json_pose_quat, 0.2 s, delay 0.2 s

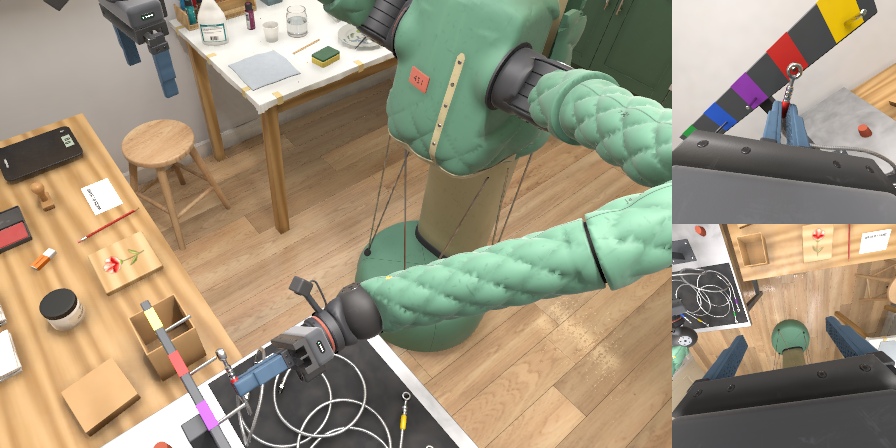R 777 -87 512, 0 0 -100, 0 -100 0, 110. L 921 310 269, 99 -10 4, -3 -62 -79, 9. Camera 1013 601 915, -45 -49 -75, -74 67 0
{"right": {"position": [0.777, -0.087, 0.512], "rotation": [0.001, 1.000, -0.001, -0.001], "gripper": 0.110}, "left": {"position": [0.921, 0.310, 0.269], "rotation": [0.285, -0.607, 0.333, -0.663], "gripper": 0.009}}

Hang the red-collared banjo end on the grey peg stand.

{"right": {"rotation": [0.000, 1.000, -0.001, -0.001]}, "left": {"position": [0.937, 0.309, 0.268], "gripper": 0.000}}
